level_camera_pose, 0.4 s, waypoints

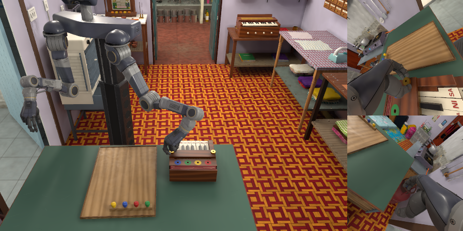R -738 892 1212, 0 100 0, 11 0 -99, 64, tips 15 7 125, 24 86 125, 6 86 125, -10 40 66, -22 39 59. L -10 950 1075, -1 100 0, 92 1 40, 18, tips 16 -30 124, 24 -63 125, 6 -64 125, -10 -43 56, -22 -42 51. Base. Camera 1890, 0 56 83, 100 0 0
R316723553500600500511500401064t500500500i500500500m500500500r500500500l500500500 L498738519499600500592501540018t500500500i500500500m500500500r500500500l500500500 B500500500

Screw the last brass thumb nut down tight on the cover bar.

R316723553500600500510500400065r500501499 L498738519499600501600501510005t499488497i499506498m500505498l501502502 B500501500
